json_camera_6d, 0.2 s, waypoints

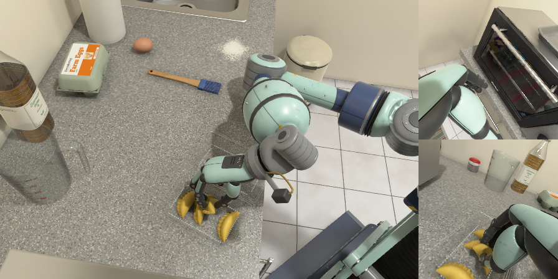R 6 129 719, -19 71 68, -95 -31 6, 14, tips 15 34 123, 24 60 125, 7 65 124, -10 41 61. L 209 402 329, -51 -22 83, 56 -81 13, 96, tips 15 12 123, 21 -106 124, 4 -106 125, -13 -107 122. Camera 1613, 5 -57 -82
{"right": {"position": [0.006, 0.129, 0.719], "rotation": [-0.254, 0.636, -0.728, -0.949, -0.310, 0.061], "gripper": 0.014, "thumb": [0.015, 0.034, 0.123], "index": [0.024, 0.060, 0.125], "middle": [0.007, 0.065, 0.124], "ring": [-0.010, 0.041, 0.061]}, "left": {"position": [0.209, 0.402, 0.329], "rotation": [-0.648, -0.537, -0.539, 0.565, -0.815, 0.132], "gripper": 0.096, "thumb": [0.015, 0.012, 0.123], "index": [0.021, -0.106, 0.124], "middle": [0.004, -0.106, 0.125], "ring": [-0.013, -0.107, 0.122]}}

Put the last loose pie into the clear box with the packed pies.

{"right": {"position": [0.003, 0.136, 0.719], "rotation": [-0.328, 0.731, -0.598, -0.931, -0.359, 0.071], "gripper": 0.013, "thumb": [0.015, 0.035, 0.123], "index": [0.024, 0.060, 0.125], "middle": [0.007, 0.067, 0.125], "ring": [-0.010, 0.041, 0.061]}, "left": {"position": [0.209, 0.402, 0.329], "rotation": [-0.647, -0.537, -0.541, 0.565, -0.814, 0.132], "gripper": 0.096, "thumb": [0.015, 0.012, 0.123], "index": [0.021, -0.106, 0.124], "middle": [0.004, -0.106, 0.125], "ring": [-0.013, -0.107, 0.122]}}
